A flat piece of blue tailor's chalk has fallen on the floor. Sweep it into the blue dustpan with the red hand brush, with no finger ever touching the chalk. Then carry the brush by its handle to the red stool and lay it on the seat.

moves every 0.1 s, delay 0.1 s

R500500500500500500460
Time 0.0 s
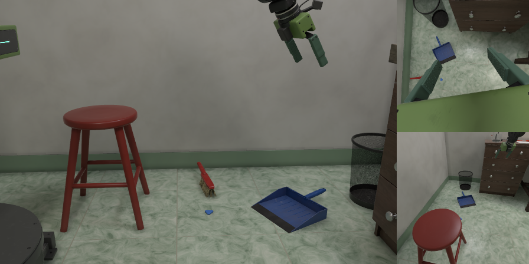C518 R581536515552584519536499407104e486387485

R503504498500500500460
R509509496500499499460
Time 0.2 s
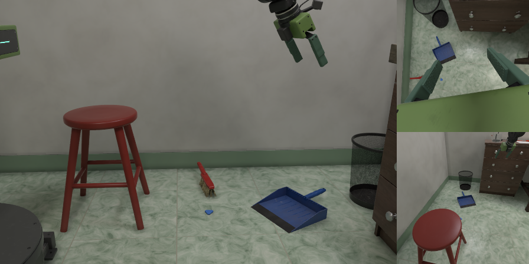C518 R582537514552583519536499407085e487388484

R515515496500495498460
R519517500499491496500
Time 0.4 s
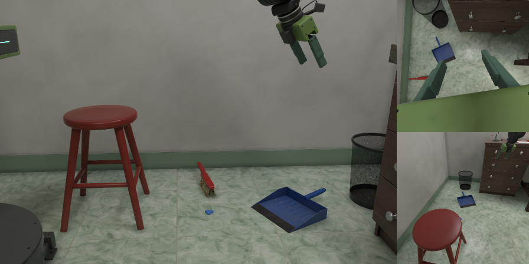C518 R584540513552583521539499408064e489391483

R520518503499487495500
R518518506500485496500
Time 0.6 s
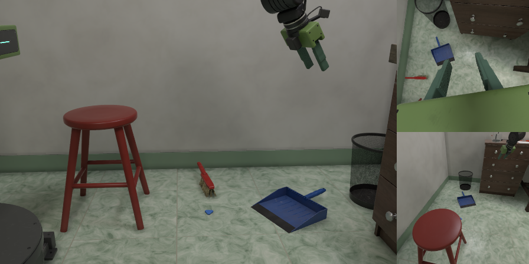C518 R589545515553581526550496413052e493396482

R514519506501485497500
R510520508501484498500
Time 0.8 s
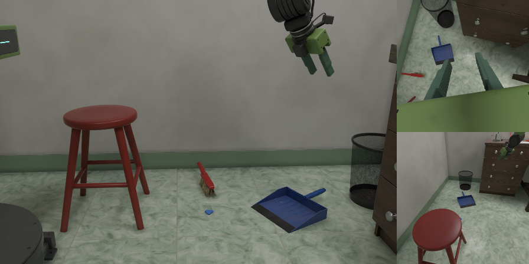C518 R592548516551580531557495418052e496402481

R506522507500483499500
R503524505499483501500
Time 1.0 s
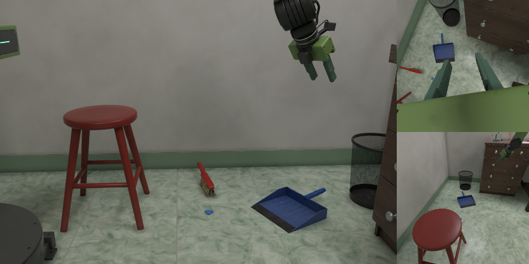C518 R593554518546580539569495428052e499407479

R500525503499483502500
R497527501499484503500
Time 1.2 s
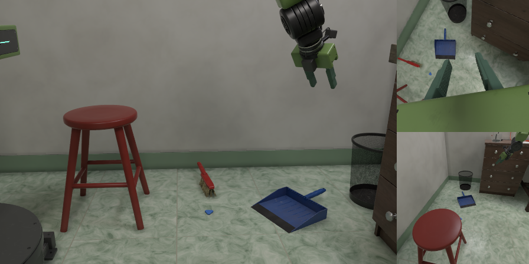C518 R593558518541581542576495435052e502412478

R494529497498484504500
R492530494496484505500
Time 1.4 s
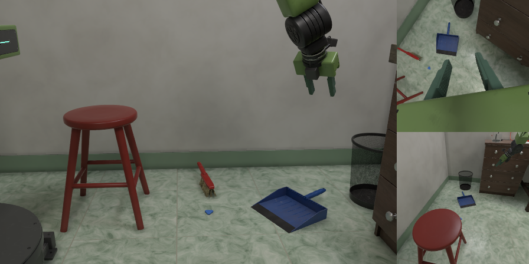C518 R592565518534582545583497444052e505418476

R492531489495485506500
R495530486495487506500
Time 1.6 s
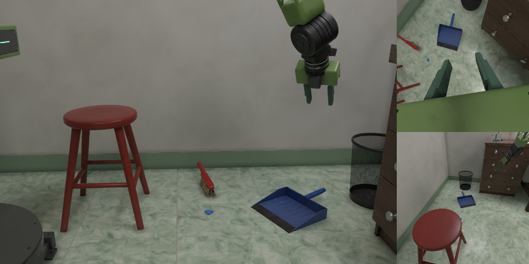C518 R590571516525585546589499454052e508424474

R499526486496491504500
R505518490497495501500
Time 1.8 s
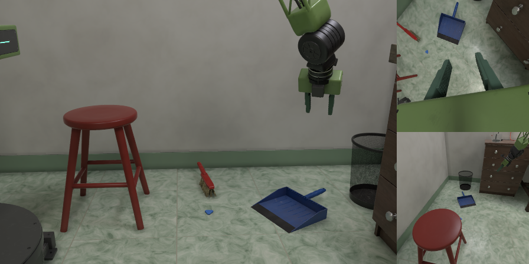C518 R590577512519588544592500461052e510429472

R506510494
hold
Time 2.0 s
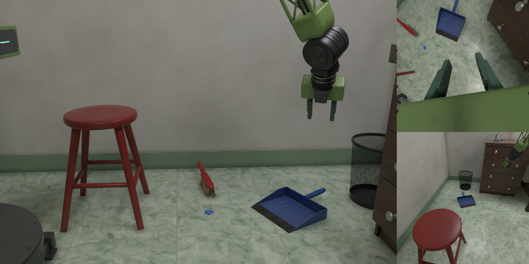C518 R591580511518588544593500463052e511432472

hold
hold
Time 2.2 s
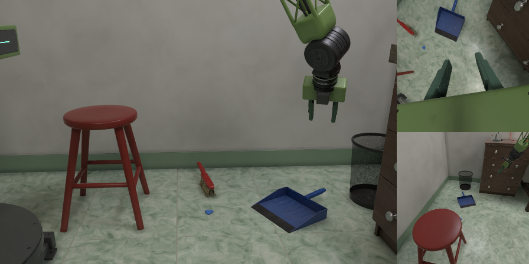C518 R592580511518588544593500462052e511432472

hold
B500501504
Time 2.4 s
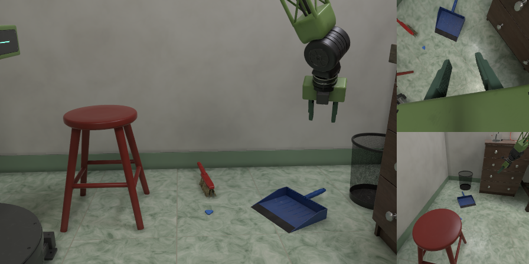C518 R592580511518588544593500462052e511432472

B500505513
B500511527
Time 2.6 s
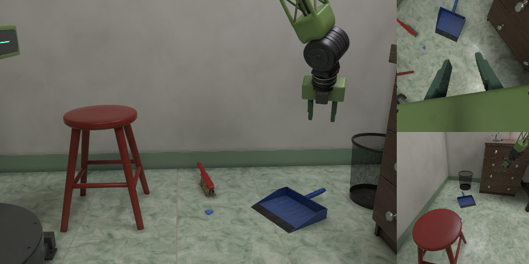C518 R591580515517588544593500464052e510432475

B500517540
B500521552
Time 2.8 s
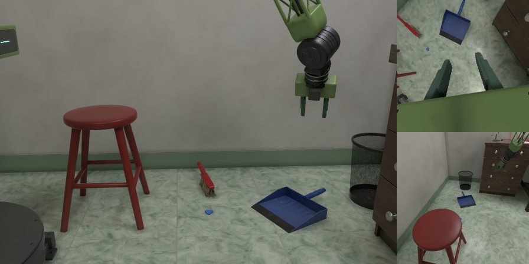C518 R586580534515588545595500469052e508432489

B501525561
B502528568
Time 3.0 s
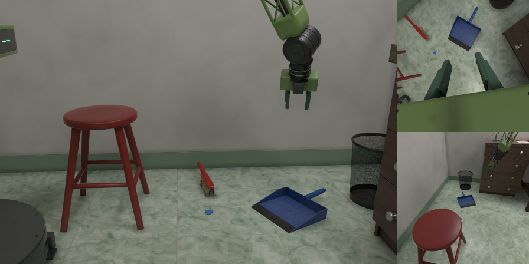C518 R577580562511588546598500478052e503432510

B504530572
B506530575
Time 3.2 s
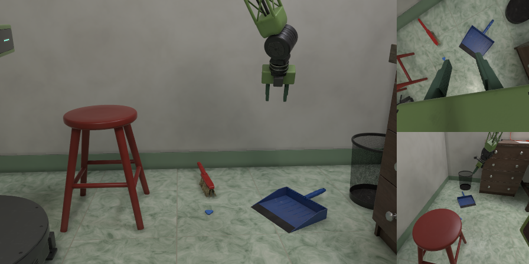C518 R559580603504588547600500492052e496432535

B508530574
B509528572
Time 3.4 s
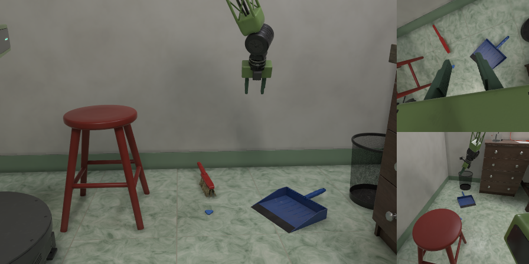C518 R542580634499588547600500503052e486432560

B509526566
B509522559
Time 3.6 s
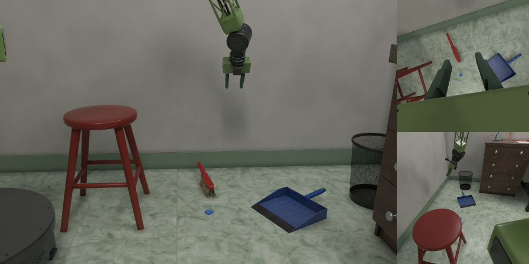C518 R528580654495588547599500511052e475432581

B509518549
B508513537
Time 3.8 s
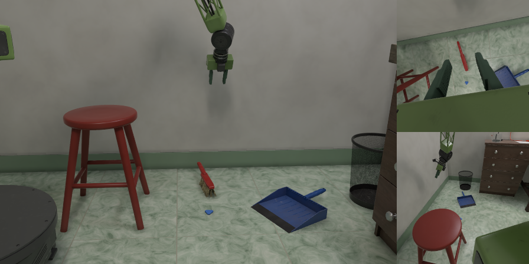C518 R513580673492588546598499518052e466432597

B505508524
B502503511
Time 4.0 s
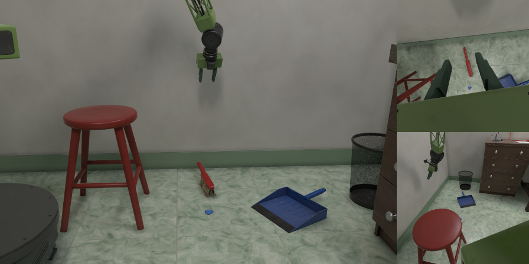C518 R505580683490588546598499522052e461432605

hold
hold
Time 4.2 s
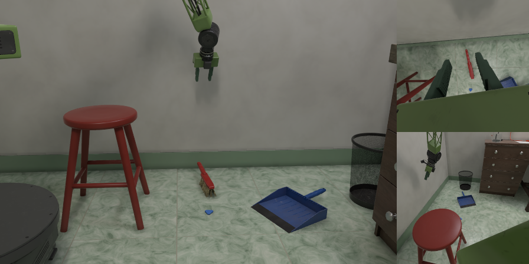C518 R504580684490588546597499523052e461432605

hold
hold
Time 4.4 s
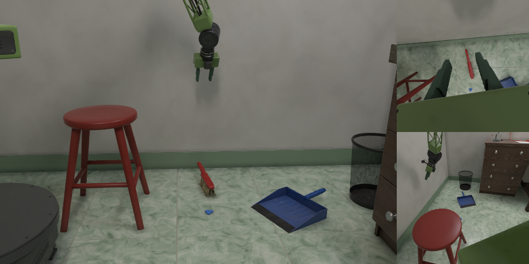C518 R504580684490588546597500523052e461432605

hold
R500501500
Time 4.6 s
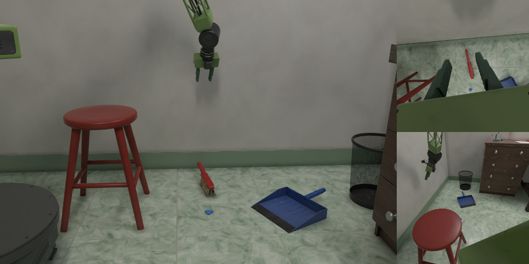C518 R504580684490588546597500523052e461432605

R500504500e500504500
R500508500e500507500
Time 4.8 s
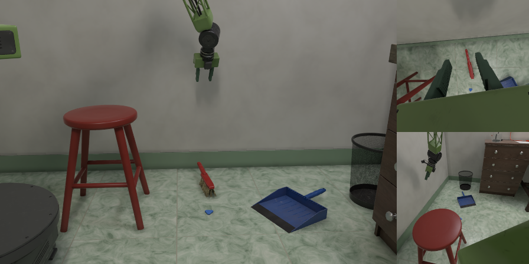C518 R504581684490588546597500523052e461433605

R500511500e500511500
R500513500e500513500
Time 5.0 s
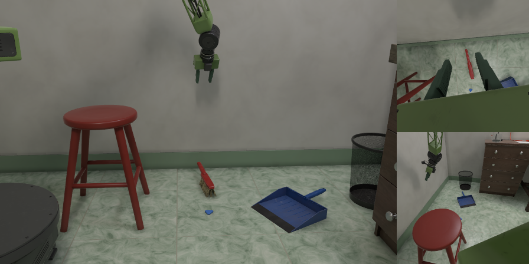C518 R504583684490588546597500523052e461435605

R500517500e500517500
R500519500e500519500
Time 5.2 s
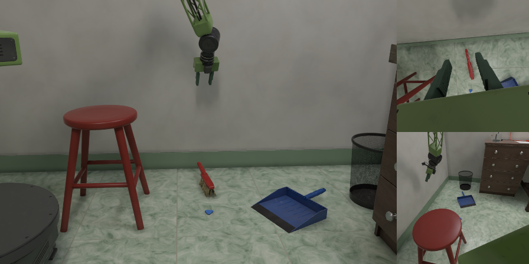C518 R504586684490588546597500523052e461439605

R500523500e500522500
R500525500e501524501
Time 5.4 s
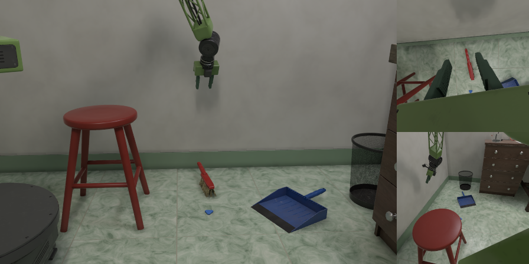C518 R504591684490588546597500523052e461443605

R500522500e501522501
R500518500e500518500
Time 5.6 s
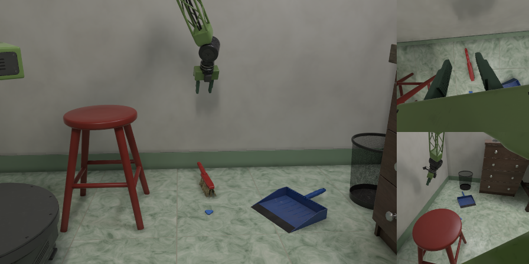C518 R504597684490588546597500523052e461448606

R500517500e500518500
R500518500e500518500
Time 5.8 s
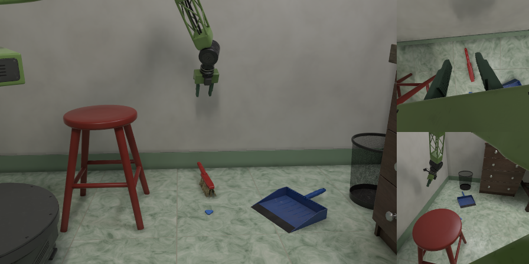C518 R504601684490588546597500523052e461452606

R500519500e500519500
R500518500e500518500
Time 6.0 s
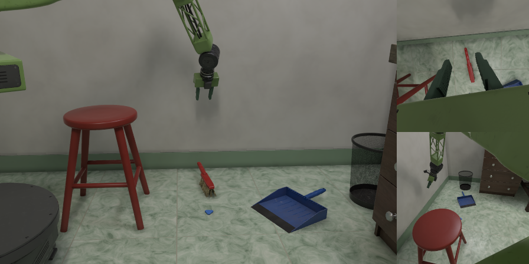C518 R504604684490588546597500523052e461456606

R500518500e500518500
R500517500e500518500
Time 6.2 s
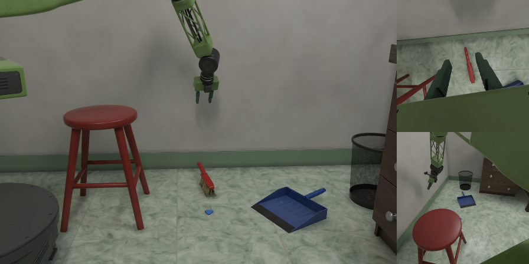C518 R504608684490588546597500523052e461460606

R500519500e500519500
R500518500e500518500
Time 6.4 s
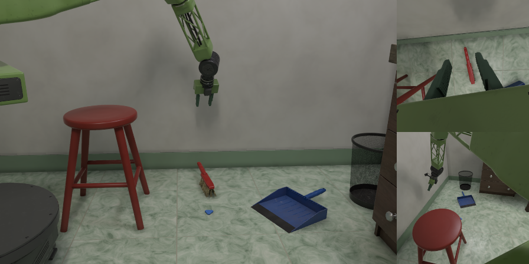C518 R504613684490588546597500523052e461464606

R500518500e500518500
R500519500e500519500
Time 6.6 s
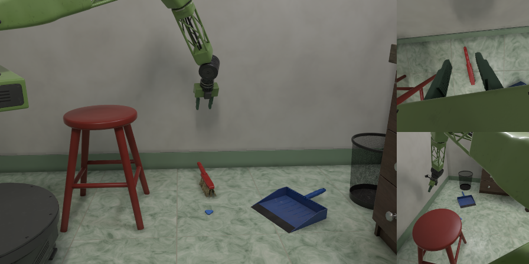C518 R504617684490588546597500523052e461468606

R500520500e500520500
R500519500e500519500
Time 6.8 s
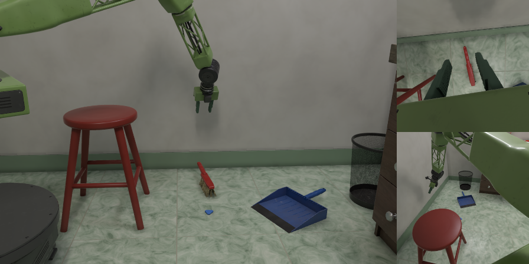C518 R504622684490588546597500523052e461473606

R500517500e500518500
R500518500e500518500
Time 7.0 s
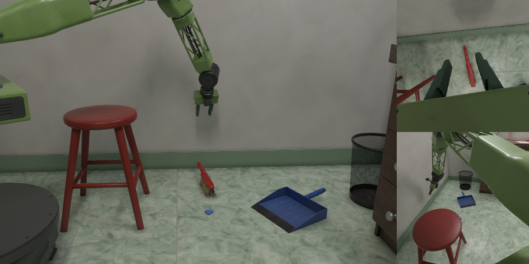C518 R504625684490588546597500523052e461477606

R500519500e500519500
R500520500e500520500
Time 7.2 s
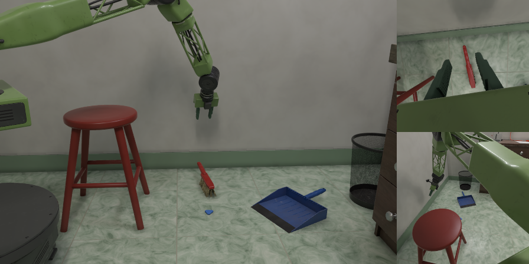C518 R504629684490588546597500523052e461481606

R500520500e500520500
R500520500e500520500
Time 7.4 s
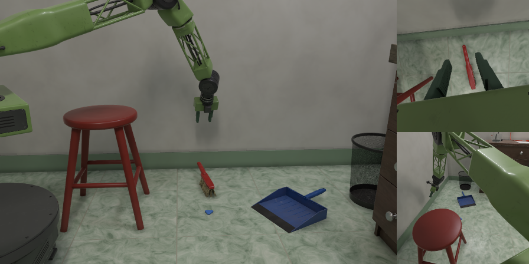C518 R504633684490588546597500523052e461485606

R500519500e500519500
R500519500e500519500
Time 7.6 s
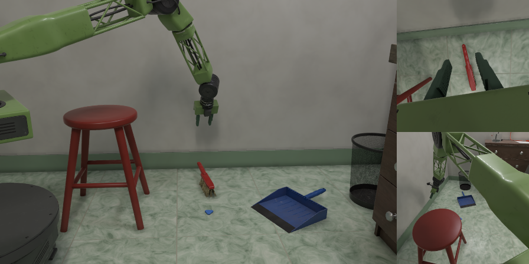C518 R504638684490588546597500523052e461489606

R500519500e500519500
R500520500e500520500
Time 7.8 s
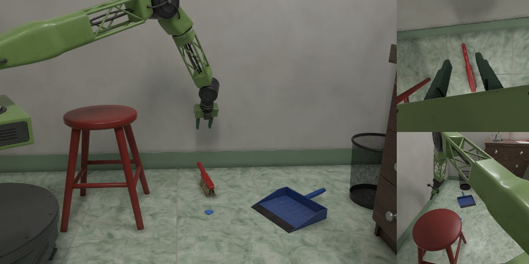C518 R504642684490588546597500523052e461494606

R500519500e500519500
R500518500e500518500
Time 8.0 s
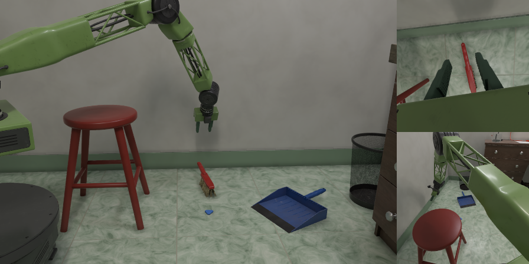C518 R504646684490588546597500523052e461498606

R500518500e500518500
R500519500e500519500
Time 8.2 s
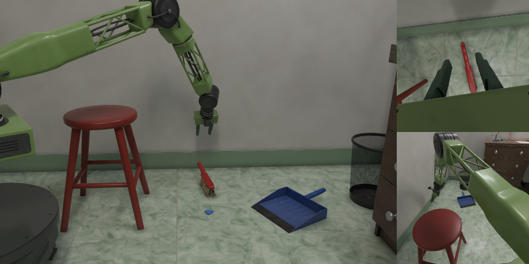C518 R504651684490588546597500523052e461502606

R500520500e500519500
R500518500e500518500
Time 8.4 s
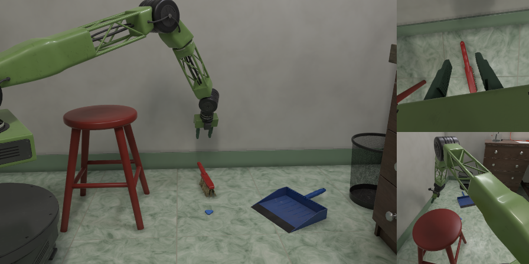C518 R504654684490588546597500523052e461506606

R500517500e500517499
R500519500e500519500
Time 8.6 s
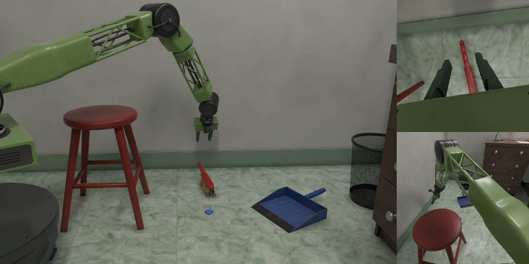C518 R504658684490588546597500523052e461510606

R500519500e500519500
R500519500e500519500
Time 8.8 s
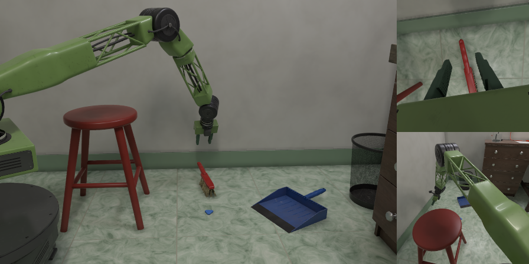C518 R504662684490588546597500523052e461514606

R500518500e500518500
R500518500e500518500
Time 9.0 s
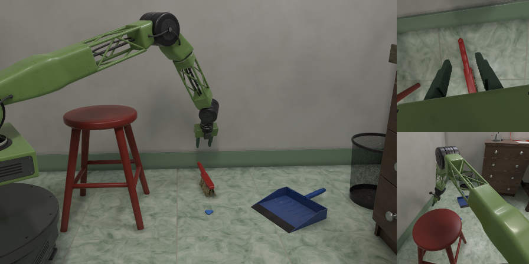C518 R504666684490588546597500523052e461518606

R500517500e500518499
R500520500e500520499
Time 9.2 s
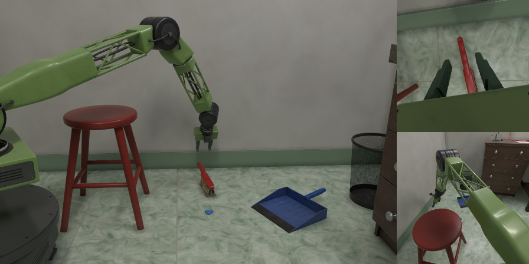C518 R504670684490588546597500523052e461522605

R500520500e500520500
R500517500e500518500
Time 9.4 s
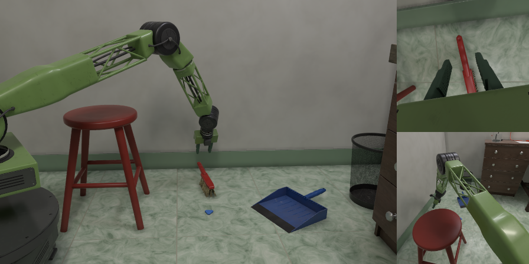C518 R504674684490588546597500523052e461526605

R500514500e499515499
R500511499e499512499
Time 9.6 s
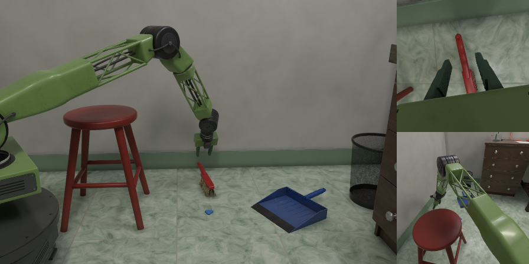C518 R504678684490588546597500523052e461530605

R500508500
hold
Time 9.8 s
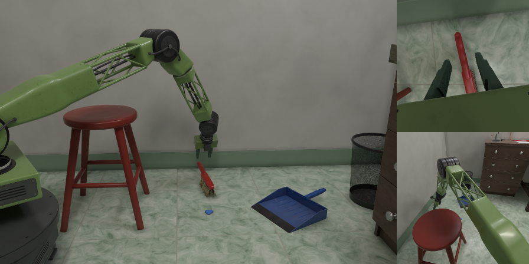C518 R504679684490588546597500523052e461531605

R500502500
hold
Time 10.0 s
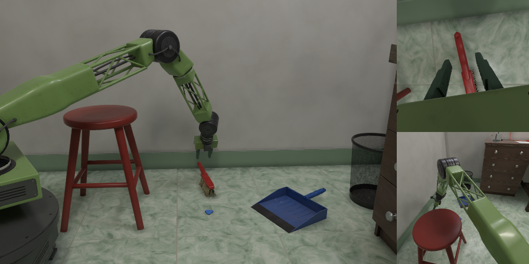C518 R504679684490588546597500523052e461532605

hold
hold
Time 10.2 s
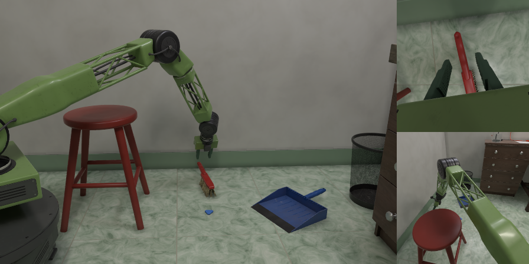C518 R504679684490588546597500523052e461532605

R498509502
R496519505
